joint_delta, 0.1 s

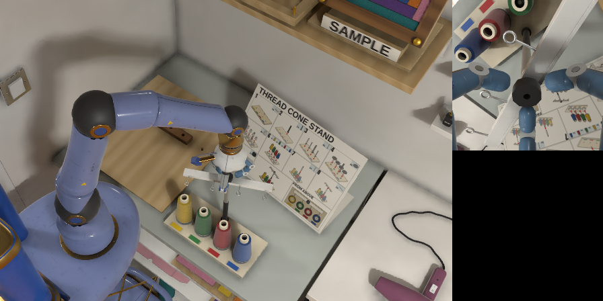R joints 49 11 13 109 -2 60 -57, 379 -237 266, 1 1 -100, 93 37 1, 37, tips 0 -27 133, 23 13 132, -23 13 132. Torso joints 581. Base. Camera -275 -647 1439, 50 32 -80, 59 -81 4

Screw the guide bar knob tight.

R523503527497491504222501t500500500i500500500m501500500 B500500500
